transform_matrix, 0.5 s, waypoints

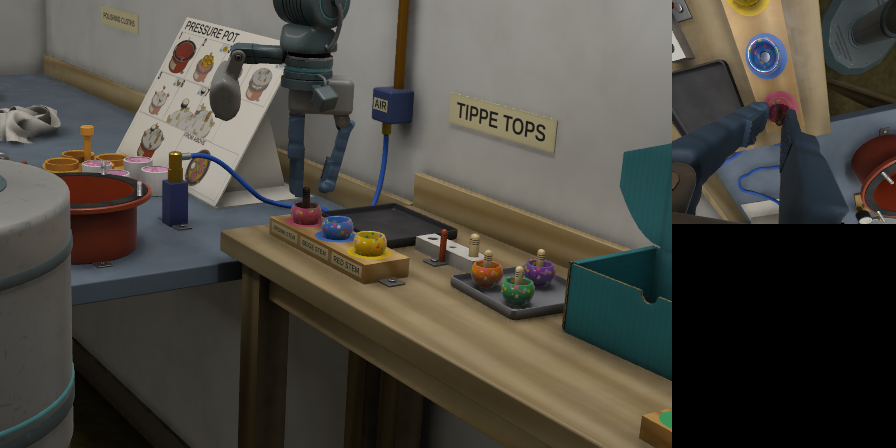R 574 -47 74, 0 0 -100, -65 76 0, 20. Camera -554 -955 442, 77 58 -28, 61 -79 5
matrix: -0.757 -0.653 -0.004 0.574 -0.653 0.757 0.003 -0.047 0.001 0.005 -1.000 0.074; gripper: 0.020

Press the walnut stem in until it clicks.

matrix: -0.758 -0.653 -0.005 0.582 -0.653 0.758 0.003 -0.057 0.002 0.005 -1.000 0.083
